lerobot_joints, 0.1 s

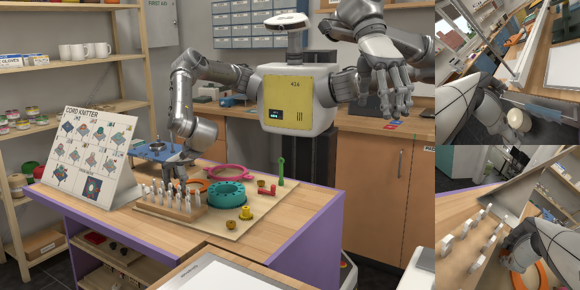R joints 107 22 -124 58 -72 87 -45, 692 -108 878, 0 -1 -100, 3 -100 1, 14, tips 16 35 134, 26 65 136, 6 65 135, -10 44 67. L joints 90 77 -61 94 69 -102 75, 681 464 1195, 0 0 -100, -72 -69 0, 104, tips 9 10 133, 25 -112 135, 7 -113 135, -11 -113 131. Torso joints 634. Base. Camera 1480 651 1362, -77 -57 -30, -58 81 -5
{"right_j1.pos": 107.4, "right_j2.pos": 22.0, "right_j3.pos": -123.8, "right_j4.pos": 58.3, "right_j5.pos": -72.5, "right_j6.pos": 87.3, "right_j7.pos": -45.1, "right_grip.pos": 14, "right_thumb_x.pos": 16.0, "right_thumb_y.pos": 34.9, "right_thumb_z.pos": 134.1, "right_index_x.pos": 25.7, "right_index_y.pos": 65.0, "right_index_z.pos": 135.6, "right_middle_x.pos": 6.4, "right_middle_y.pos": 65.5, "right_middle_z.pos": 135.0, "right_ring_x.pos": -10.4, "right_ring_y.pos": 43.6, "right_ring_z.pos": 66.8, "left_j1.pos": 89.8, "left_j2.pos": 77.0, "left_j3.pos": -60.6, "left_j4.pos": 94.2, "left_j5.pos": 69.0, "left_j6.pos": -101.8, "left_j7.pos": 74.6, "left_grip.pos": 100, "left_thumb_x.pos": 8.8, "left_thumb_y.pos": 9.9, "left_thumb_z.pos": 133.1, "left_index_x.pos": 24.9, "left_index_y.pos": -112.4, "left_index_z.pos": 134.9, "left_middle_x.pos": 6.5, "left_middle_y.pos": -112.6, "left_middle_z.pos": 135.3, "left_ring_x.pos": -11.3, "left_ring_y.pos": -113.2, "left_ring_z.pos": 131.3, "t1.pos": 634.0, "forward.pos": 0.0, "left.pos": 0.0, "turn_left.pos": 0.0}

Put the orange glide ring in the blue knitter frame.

{"right_j1.pos": 107.4, "right_j2.pos": 22.0, "right_j3.pos": -123.7, "right_j4.pos": 58.4, "right_j5.pos": -72.5, "right_j6.pos": 87.3, "right_j7.pos": -45.1, "right_grip.pos": 0, "right_thumb_x.pos": 19.1, "right_thumb_y.pos": 63.3, "right_thumb_z.pos": 122.5, "right_index_x.pos": 22.7, "right_index_y.pos": 49.1, "right_index_z.pos": 129.7, "right_middle_x.pos": 5.8, "right_middle_y.pos": 52.6, "right_middle_z.pos": 129.1, "right_ring_x.pos": -10.4, "right_ring_y.pos": 43.6, "right_ring_z.pos": 63.8, "left_j1.pos": 89.8, "left_j2.pos": 77.0, "left_j3.pos": -60.6, "left_j4.pos": 94.2, "left_j5.pos": 69.0, "left_j6.pos": -101.8, "left_j7.pos": 74.6, "left_grip.pos": 100, "left_thumb_x.pos": 8.8, "left_thumb_y.pos": 9.9, "left_thumb_z.pos": 133.1, "left_index_x.pos": 24.9, "left_index_y.pos": -112.4, "left_index_z.pos": 134.9, "left_middle_x.pos": 6.5, "left_middle_y.pos": -112.6, "left_middle_z.pos": 135.3, "left_ring_x.pos": -11.3, "left_ring_y.pos": -113.2, "left_ring_z.pos": 131.3, "t1.pos": 634.0, "forward.pos": 0.0, "left.pos": 0.0, "turn_left.pos": 0.0}
